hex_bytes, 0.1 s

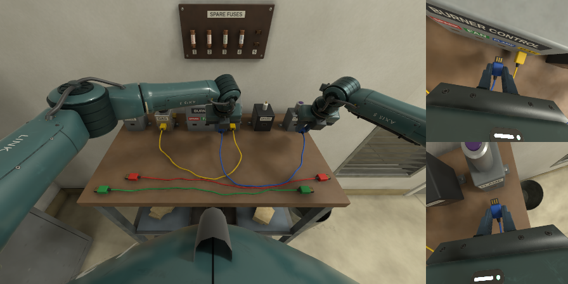R 335 406 465, 3 93 37, 100 0 -8, 21. L 30 402 466, -2 93 37, 100 -1 7, 21. Base. Head 0 46. Camera 474, 0 72 70, 100 0 0

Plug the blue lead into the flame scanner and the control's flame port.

80280084B8197FB7D7FFF80180984B7ED80383CFFF800800800800800
